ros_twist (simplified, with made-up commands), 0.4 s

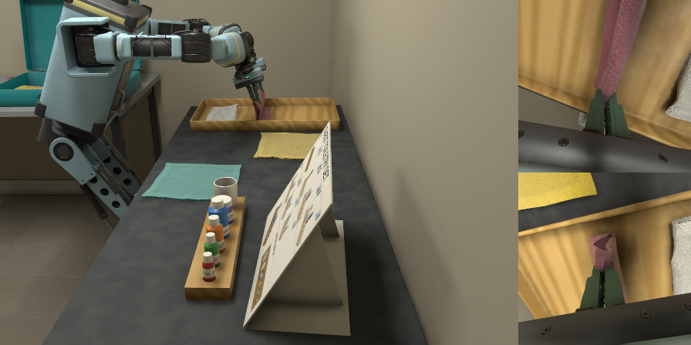R 586 -17 103, 30 -3 -95, -95 10 -30, 4. L 607 171 103, 31 -5 -95, -94 10 -31, 4. Base. Camera 527 -1906 624, 3 92 -40, 100 -4 -2

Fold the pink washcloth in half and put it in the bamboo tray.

right_twist: {linear: {x: -0.054, y: 0.005, z: -0.054}, angular: {x: -0.02, y: -0.22, z: -0.01}}
right_gripper: {position: 0.001}
left_twist: {linear: {x: -0.056, y: 0.004, z: -0.053}, angular: {x: -0.03, y: -0.21, z: 0.00}}
left_gripper: {position: 0.002}
cmd_vel: {linear: {x: 0.000, y: 0.000}, angular: {z: 0.000}}
